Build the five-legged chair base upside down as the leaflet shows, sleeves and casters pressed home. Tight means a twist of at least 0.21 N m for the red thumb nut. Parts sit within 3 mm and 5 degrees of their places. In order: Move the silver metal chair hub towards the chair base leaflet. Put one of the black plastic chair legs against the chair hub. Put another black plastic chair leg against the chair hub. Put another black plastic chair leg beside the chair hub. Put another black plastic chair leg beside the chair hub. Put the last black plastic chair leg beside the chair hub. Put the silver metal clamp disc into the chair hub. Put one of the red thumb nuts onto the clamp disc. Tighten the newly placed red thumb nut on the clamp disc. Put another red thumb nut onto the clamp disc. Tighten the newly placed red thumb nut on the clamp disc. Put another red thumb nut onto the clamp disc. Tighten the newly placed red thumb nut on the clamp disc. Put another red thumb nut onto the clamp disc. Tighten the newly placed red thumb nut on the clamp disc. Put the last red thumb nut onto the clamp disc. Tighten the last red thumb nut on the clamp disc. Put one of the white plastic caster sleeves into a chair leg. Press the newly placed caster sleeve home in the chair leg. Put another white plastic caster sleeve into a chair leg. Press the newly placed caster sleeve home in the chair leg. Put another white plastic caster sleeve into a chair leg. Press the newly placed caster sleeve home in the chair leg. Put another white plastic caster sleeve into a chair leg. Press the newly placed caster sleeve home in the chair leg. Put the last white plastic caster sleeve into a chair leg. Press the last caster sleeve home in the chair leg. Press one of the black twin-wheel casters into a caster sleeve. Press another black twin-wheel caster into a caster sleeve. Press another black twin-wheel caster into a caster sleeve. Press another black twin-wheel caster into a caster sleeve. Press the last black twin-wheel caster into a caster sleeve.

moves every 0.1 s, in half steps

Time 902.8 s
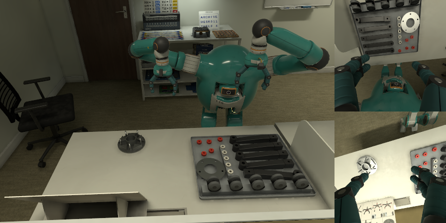C534 R490643500500600501598500481092t500443646i512552647m488552647e454608559 L588620470500600500401500514092t500557646i512448647m488448647e654595478

R426576486498504501500t500507500i500489500m500489500 Lt500494500i500511500m500511500
R424576486498506501500t500507500i500496500m500496500 Lt500493500i500511500m500511500
R426574486t500508500i500495500m500495500 Lt500492500i500511500m500511500
R426576486500504500500t500508500 Lt500491500i500512500m500512500
R423576485500506500500t500501500i500496500m500496500 Lt500491500i500511500m500511500
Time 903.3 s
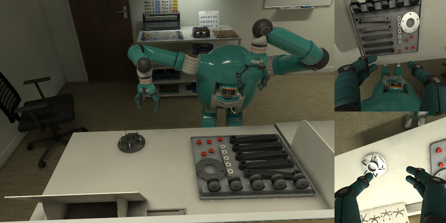C534 R471663496500600501597500477073t500453646i512543647m488543647e453612568 L588620470500600500401500514067t500547646i512463647m488463647e654595478

R425576484498504501500t500514499i500486499m500486499 Lt500491500i500505500m500505500
R426576486498504501500t500503500i500499500m500499500 Lt500491500i500505500m500505500
R426576486498504501500t500502500 Lt500489500
R428574485498504501500t500497500i500506500m500506500 Lt500496499i500506499m500506499
R438570486498504501500 Lt500484496i500514497m500514497
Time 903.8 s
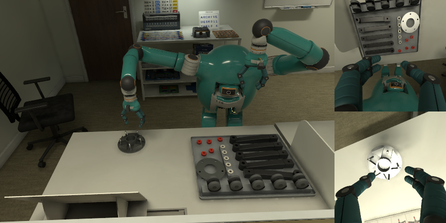C534 R450684492500600500596500473065t500458646i512540647m488540647e452614566 L588620470500600500401500514045t500534646i512471647m488471647e654595478

R449562489498504501500 Lt500495499i500502499m500502499
R469546494 Lt500499501i500496501m500496501
R490530499
R500514500
Lt500501500
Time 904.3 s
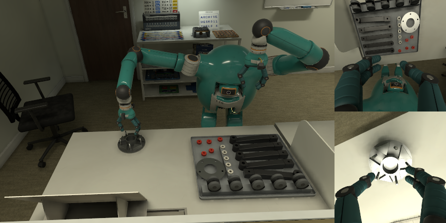C534 R443695491500600500596500472067t500457646i512541647m488541647e452615562 L588620470500600500401500514042t500530646i512471647m488471647e654595478

hold
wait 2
R500516500
R500534500
R499540498503500501500
R500536500
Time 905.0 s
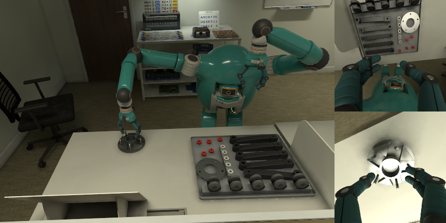C534 R443701491500600501596500472067t500457646i512541647m488541647e452617560 L588620470500600500401500514042t500530646i512471647m488471647e654595478

R502532499
R500530500
R500524500
R500516500
R500508500
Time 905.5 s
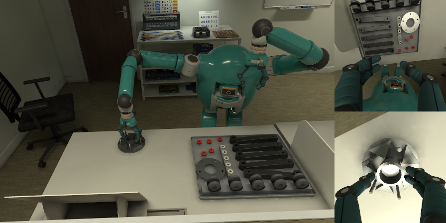C534 R443708491500600501596501472067t500457646i512541647m488541647e452618558 L588620470500600500401500514042t500530646i512471647m488471647e654595478

hold
R500502500
hold
R500500500
hold
Rt500504500i500496500m500496500
Rt500505500i500495500m500495500
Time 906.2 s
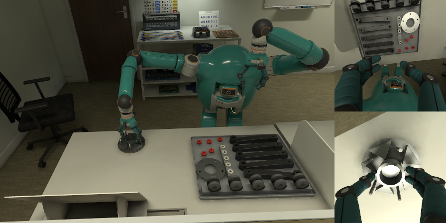C534 R443709491500600501596501472066t500458646i512541647m488541647e452618558 L588620470500600500401500514042t500530646i512471647m488471647e654595478

Rt500505500i500495500m500495500
Rt500505500i500495500m500495500
Rt500505500i500495500m500495500
Rt500501500i500499500m500499500
Rt500509498i500494499m500494499
Rt500517496i500487498m500488498
Rt500523494i500482497m500483497
Rm500483497
Rt500523494i500481496m500482496
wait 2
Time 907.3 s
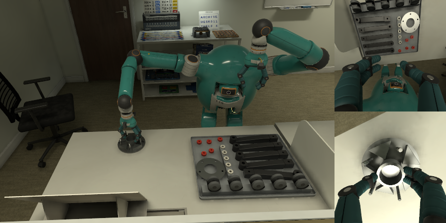C534 R443709491500600501596500472054t500464645i512536646m488535646e452618558 L588620470500600500401500514042t500530646i512471647m488471647e654595478

R503480489500496500500
R506464474500490500500
R513466449498480501500
R517472431498470501500
R521482422500466500500
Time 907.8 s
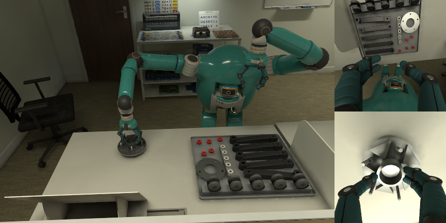C534 R445704481500600501599500487054t500464645i512535647m488535646e452620551 L588620470501600500401500514042t500530646i512471647m488471647e654595478

R521488421500466500500
R520494423498466501500
R519494426498468501500
R517506439498474501500e523518437
R513516457498482501500e518514454
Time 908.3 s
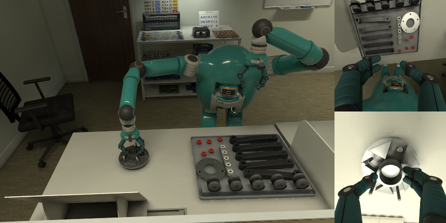C534 R450706459500600500598500518054t500464645i512535647m488535646e457625532 L588620469501600500401500514042t500530646i512471647m488471647e654595478

R505518479500490500500e512508475
R502512495
R500502500
hold
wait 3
R501504502t500512498i500491499m500491499
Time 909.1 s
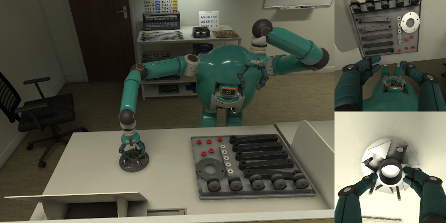C534 R451709458500600500598500521054t500464645i512536646m488535646e459627528 L588620469500600500401500514042t500530646i512471647m488471647e654595478

Rt500501500i500500501m500499500
R500502500t500498500i500501500m500502500
Rt500498500i500503500m500503500
Rt500497500i500504500m500504500
Rt500495500i500505500m500505500
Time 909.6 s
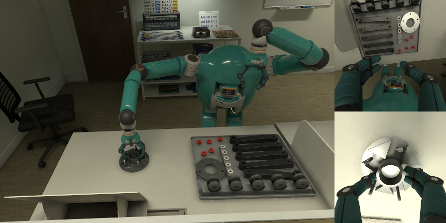C534 R451709458500600500598500521061t500461645i512539647m488539647e459627528 L588620470500600500401500514042t500530646i512471647m488471647e654595478

Ri500503500
Rm500502500
Rt500499500
Rm500501500
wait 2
R501490502
R501476502m500502500
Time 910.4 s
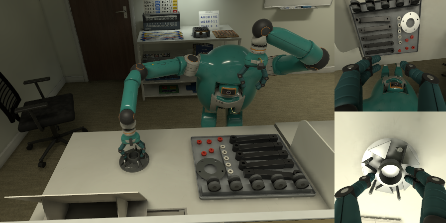C534 R451708458500600501598500521067t500457645i512541647m488541647e459627528 L588620469500600500401500514042t500530646i512471647m488471647e654595478

R500466500
R500462500m500501500
R500460500
R498460501m500499500
R500470500
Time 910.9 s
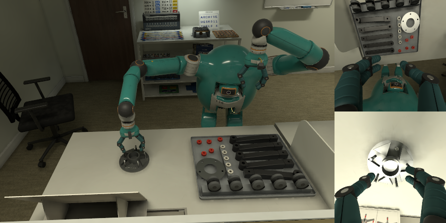C534 R451697458500600500598500521067t500457645i512541647m488542647e459624530 L588620470500600500401500514042t500530646i512471647m488471647e654595478

R500486500
hold
hold
hold
R505492522 L505516497500508500500e514502501
R510482547 L513536495500518500500e527500504
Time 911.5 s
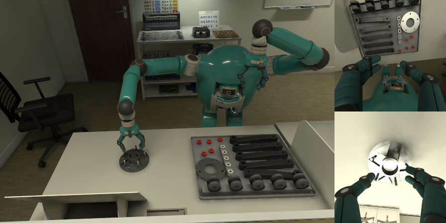C534 R451696460500600501598500521067t500457645i512541647m488542647e458622532 L589621469500600500401500517042t500530646i512471647m488471647e655595478

R513474570 L519552494500526500500e539504504
R517468586 L524562489500532500500e543508504
R518468592500500500500 L526568488500536500500e542514502
R517468593 L526568488500536500500e538524498
R518466595 L526568488500536500500
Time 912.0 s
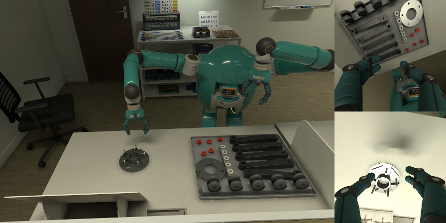C534 R456688482499600500598501521067t500457645i512541647m488542647e452615556 L595638467501600500411500545042t500530646i512471647m488471647e666598479

R519466594 L524570489500536500500
R519466594 L524568489498536501500
R517466593 L526568488498534501500
R517466593e515498594 L526568488500534500500
R518468592 L526568488500536500500
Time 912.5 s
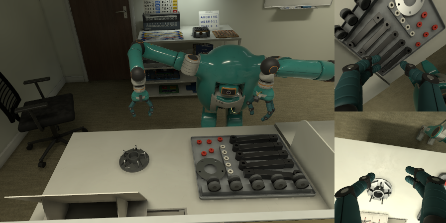C534 R461678509499600500598501521067t500457645i512541647m488542647e455612583 L602657464500600500431500573042t500530646i512471647m488471647e674610477

R517472586 L524570489500536500500
R515474574 L526570488500536500500
R510480552 L526570488500536500500e526530506
R507488533 L526570488500536500500
R503496514 L524568489500536500500
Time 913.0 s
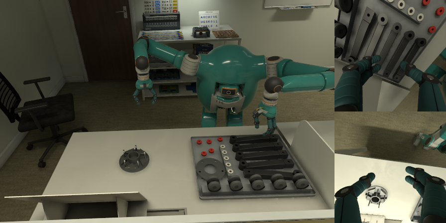C534 R465672526500600500598501521067t500457645i512541647m488542647e461613601 L609677461500600500460500592042t500530646i512471647m488471647e682620478

L524568489500534500500e523546504
R500500500 L526568488497534499500e521546505
L526568488497534499500e520532507
L522564490500530500500
L517556493500524500500
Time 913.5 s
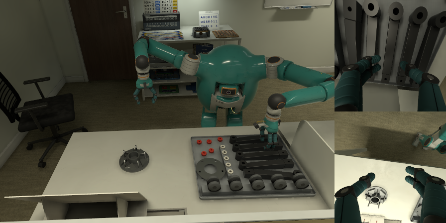C534 R465671527500600500598500521067t500457645i512541647m488542647e461612601 L615695458500600500491500600042t500530646i512471647m488471647e687630479

L510544497500514500500
L504526498
L500512500
L500504500500500500500
hold
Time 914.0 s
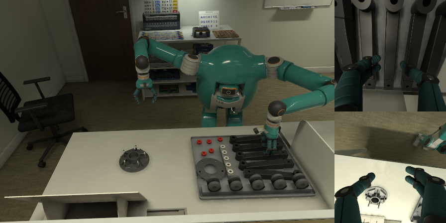C534 R465672527500600500598500521067t500457645i512541647m488542647e461612601 L617702458500600500498500600042t500530646i512471647m488471647e688633479

hold
hold
L498518501
L496536500
L497542499
L499536498
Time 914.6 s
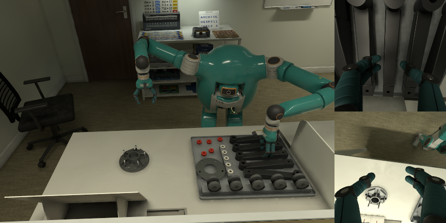C534 R465672527500600500598500521067t500457645i512541647m488542647e461612601 L616708458500600500498500600042t500530646i512471647m488471647e687637479

L500526500
L500518500
L500512500
Lm500499500
hold
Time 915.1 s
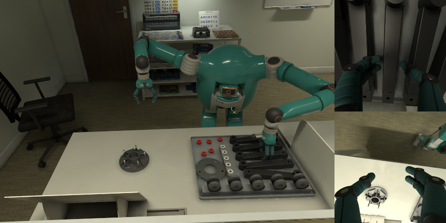C534 R465672527500600500598500521067t500457645i512541647m488542647e461612601 L616711458500600499497501600042t500530646i512471647m488472647e686638479

hold
Lt500495500i500506500m500504500
hold
Lt500495500i500506500
Lt500495500i500506500m500504501
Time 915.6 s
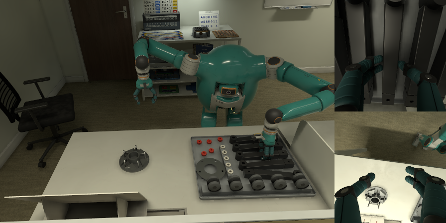C534 R465672527500600500598500521067t500457645i512541647m488542647e461612601 L616712458500600499498501600031t500525646i512477647m488477646e686639479

Lt500495500i500506500m500498501
Lt500499500i500503500
Lt500489496i500509497m500508497
Lt500478491i500517493m500518494
Lt500470485i500524489m500523491
Lt500471486i500523490m500521492
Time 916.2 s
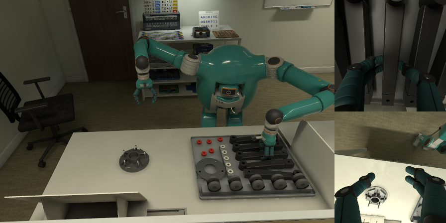C534 R465672526500600500598500521067t500457645i512541647m488542647e461612601 L616713458500600500498500600026t500523645i512480647m488479646e686639479

Lt500471486i500523490m500521492
hold
hold
L500478500
L499458498
L492448486500496500500
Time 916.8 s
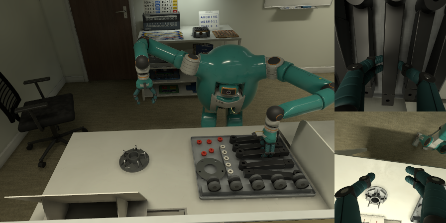C534 R465672527500600500598500521067t500457645i512541647m488542647e461612601 L616707457500600500497500600026t500522645i512480646m488479646e687637479

L486448471500490500500
L478444455499484503500
L473442446499480503500
L473448446499480503500
L475456454499482503500
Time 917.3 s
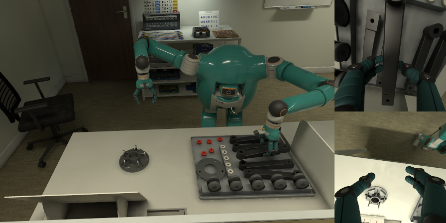C534 R465672527500600500598500521067t500457645i512541647m488542647e461612601 L610694445498600499483500599026t500522645i512480646m488479646e680632475

L483468468499488503500
L490482482498492501500
R500500500 L495490491
hold
hold
hold
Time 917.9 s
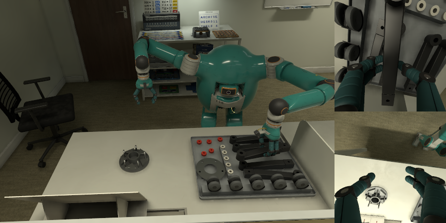C534 R465672526500600500598500521067t500457645i512541647m488542647e461612601 L607689441498600499476501597026t500522645i512480646m488479646e676630474

B501499498
B503496490
L500500500 B506492480
B508488469
B511484459
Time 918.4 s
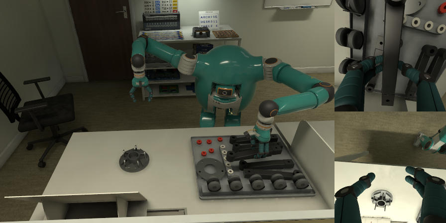C534 R457672534500600500599500514067t500457645i512541647m488542647e459612607 L593689438498600499483501599026t500522645i512480646m488479646e667630468

B514480450
B516477443
B517474436
B518471430
B519470426
